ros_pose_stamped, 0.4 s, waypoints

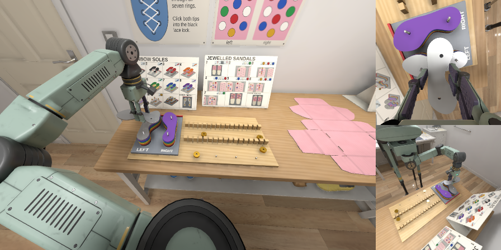R 653 221 140, 0 0 -100, -96 27 0, 47. Base. Head 3 45. Camera 237 4 495, 71 4 -71, 5 -100 0
pose: {position: {x: 0.6527, y: 0.2214, z: 0.1399}, orientation: {x: -0.606, y: 0.795, z: 0.000, w: 0.001}}
gripper: {position: 0.0467}
base: {forward: 0.0000, left: 0.0000, turn_left: 0.000}
head: {pan: 0.051, tilt: 0.785}

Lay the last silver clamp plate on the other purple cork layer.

pose: {position: {x: 0.6457, y: 0.1689, z: 0.1396}, orientation: {x: -0.348, y: 0.937, z: 0.000, w: -0.001}}
gripper: {position: 0.0377}
base: {forward: -0.0001, left: 0.0002, turn_left: 0.000}
